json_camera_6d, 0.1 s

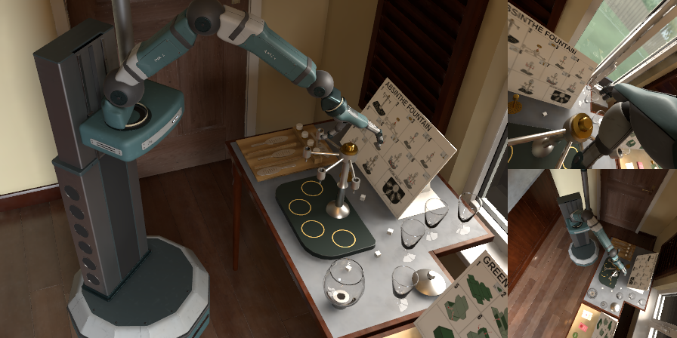R 288 -79 1744, -2 74 67, 100 8 -5, 96, tips 15 -36 107, 21 129 108, 4 125 111. Base. Camera 1415, 4 -74 -67
{"arm": {"position": [0.288, -0.079, 1.744], "rotation": [0.091, -0.666, 0.741, 0.996, 0.079, -0.051], "gripper": 0.096, "thumb": [0.015, -0.036, 0.107], "index": [0.021, 0.129, 0.108], "middle": [0.004, 0.125, 0.111]}, "base": [0.000, 0.000, 0.000]}

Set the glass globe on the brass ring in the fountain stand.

{"arm": {"position": [0.288, -0.077, 1.741], "rotation": [0.095, -0.665, 0.741, 0.995, 0.085, -0.051], "gripper": 0.095, "thumb": [0.015, -0.033, 0.110], "index": [0.021, 0.123, 0.112], "middle": [0.004, 0.124, 0.114]}, "base": [0.000, 0.000, 0.000]}
